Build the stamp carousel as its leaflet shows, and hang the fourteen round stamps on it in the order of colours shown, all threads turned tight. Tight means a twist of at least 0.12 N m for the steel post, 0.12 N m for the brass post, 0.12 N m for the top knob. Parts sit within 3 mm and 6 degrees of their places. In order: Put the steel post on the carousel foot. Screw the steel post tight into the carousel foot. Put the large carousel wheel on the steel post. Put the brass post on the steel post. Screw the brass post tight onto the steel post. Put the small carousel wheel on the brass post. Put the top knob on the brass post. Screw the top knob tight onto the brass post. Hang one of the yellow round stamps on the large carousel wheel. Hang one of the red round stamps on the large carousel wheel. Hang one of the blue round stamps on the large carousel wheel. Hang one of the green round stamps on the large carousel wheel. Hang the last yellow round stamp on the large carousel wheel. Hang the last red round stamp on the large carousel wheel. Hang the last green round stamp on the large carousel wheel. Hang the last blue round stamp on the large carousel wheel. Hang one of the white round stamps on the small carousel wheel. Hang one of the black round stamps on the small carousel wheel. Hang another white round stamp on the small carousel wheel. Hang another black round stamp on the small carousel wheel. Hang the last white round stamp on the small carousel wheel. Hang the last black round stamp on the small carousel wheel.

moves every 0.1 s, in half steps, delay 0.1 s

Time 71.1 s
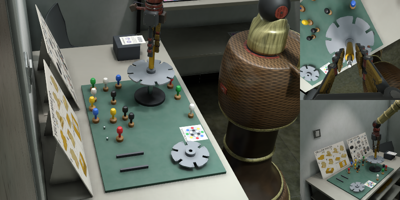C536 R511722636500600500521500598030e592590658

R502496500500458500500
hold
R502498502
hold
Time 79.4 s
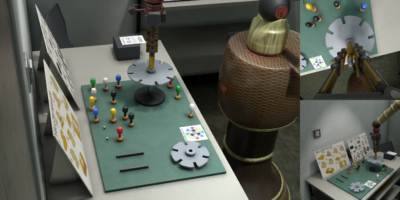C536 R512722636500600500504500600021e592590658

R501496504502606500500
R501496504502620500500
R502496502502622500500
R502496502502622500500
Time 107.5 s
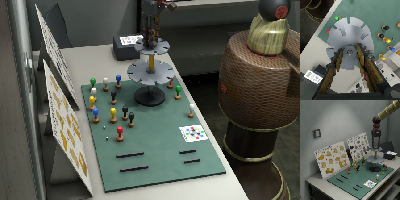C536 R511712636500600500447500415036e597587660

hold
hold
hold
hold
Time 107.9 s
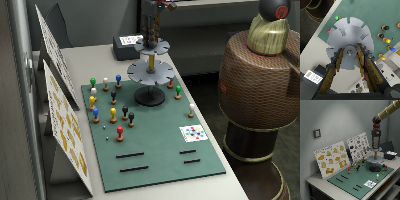C536 R511712636500600500447500415036e597587660

hold
R501498504500502500511
hold
hold
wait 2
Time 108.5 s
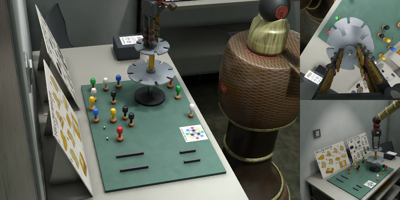C536 R511712636500600500446500416037e597587660

R502496502
R502492502500498500500
R502480502500490500500
R503466507500480500500
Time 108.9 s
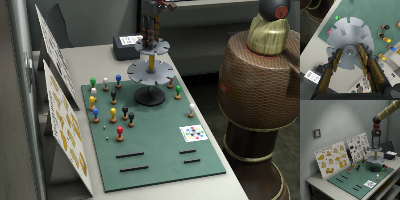C536 R511712636500600500447500415047e597587660

R504456525500464502500
R508456548499452504500
R513472579499444504500
R515492602501440506500
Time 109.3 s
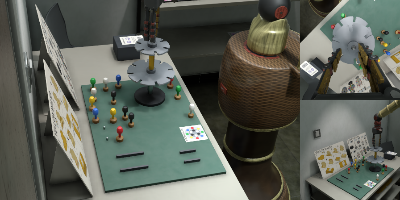C536 R512705641499600500467499406047e602585662

R517508614501436506500
R516518610501432508500
R515538594499424508500
R512564573498418510500
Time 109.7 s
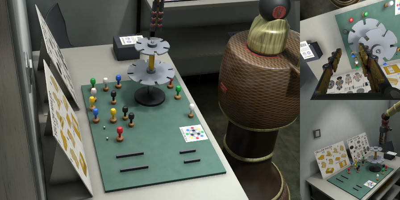C536 R515705661494600498510499400047e609583668

R510588548498416510500
R507602528496416510500
R506608511497418508500
R506612501495422507500
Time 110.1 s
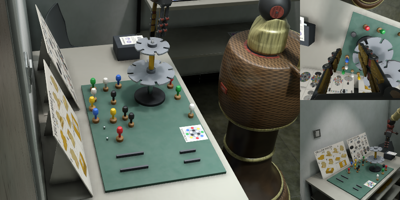C536 R516721672491599491562499421047e603587672

R506612491495426507500
R507612485493430505500
R505608481493434505500
R504600478493442503500
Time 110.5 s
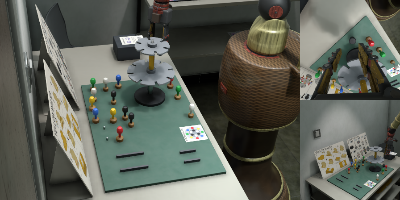C536 R517744671494598483593499463047e588596675

R503574482495456503500
R502546488497472504500
R503518494498486502500
hold
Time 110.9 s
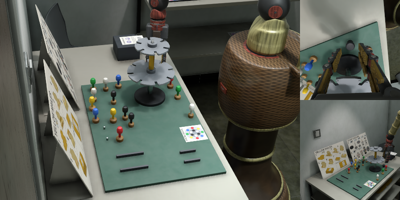C536 R517760668499598479600500494047e576606676

hold
hold
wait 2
R502498498
R503498496
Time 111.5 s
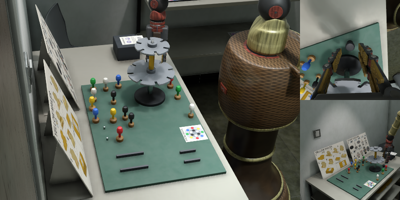C536 R517761668500598478600499496047e576607676

hold
hold
hold
R502506500
R502518498502500502500
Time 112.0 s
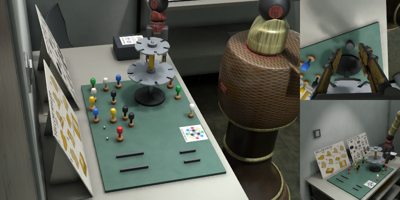C536 R517761667500598478600499496047e576607676

R503534496
R501542494
R501538494
R503526494500498500478
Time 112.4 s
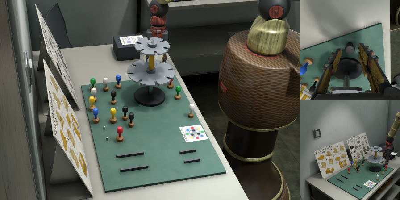C536 R517768667499598479600500496047e572611676

R503512496
R502504498
hold
hold
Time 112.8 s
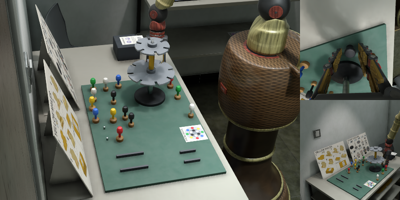C536 R517772666499598479600500497043e570614676

hold
hold
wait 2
R504482503
R503464505500498500500
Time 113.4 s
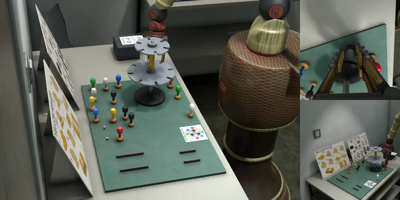C536 R517772666499598479600500497030e570614676

R503432509500494500500
R506410511500490500500
R504392515500488500500
R506388515500486500500
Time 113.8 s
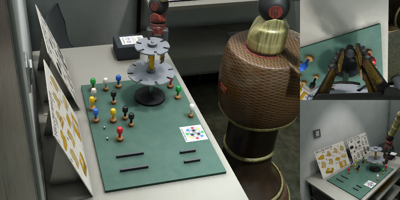C536 R517761668499598479600501500030e577607676

R504386515500486498500
R506386515500486498500
R504386513500488498500
R503386509500486500500
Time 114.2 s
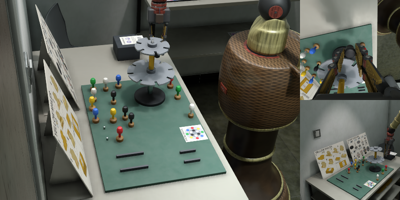C536 R518739671501598479600501509030e589596676

R500390490500486500500
R495394467498486498500
R490406441500486498500
R484418424500486498500
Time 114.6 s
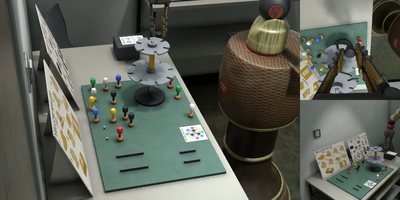C536 R518717669503598480598501518030e600589674

R484428412498486500500
R483436408498486500500
R483456406498486500500
R483480406498488500500
